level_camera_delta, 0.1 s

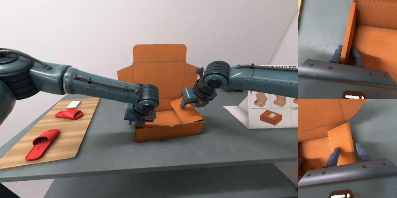R 180 271 419, -5 84 54, 99 -5 17, 53. L -60 333 374, -28 85 44, 96 24 15, 33. Base. Head 1 30. Camera 359, 0 50 87, 100 0 0

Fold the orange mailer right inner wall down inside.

R498502499497501501512 L499508500500500501499 B500500500
